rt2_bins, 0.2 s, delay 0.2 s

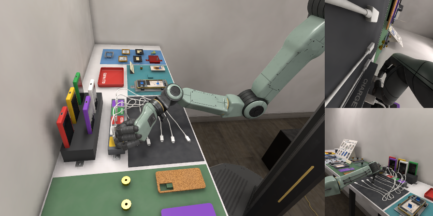R 475 558 48, 66 67 -33, -70 71 4, 3, tips 24 40 130, 25 69 131, 8 54 75, -14 52 67. Base. Camera 107 832 532, 44 -66 -61, -79 -61 9

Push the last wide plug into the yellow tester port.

0 126 127 129 121 119 128 254 128 128 128 128 128 128 128 128 128 128 128 128 128 128 128
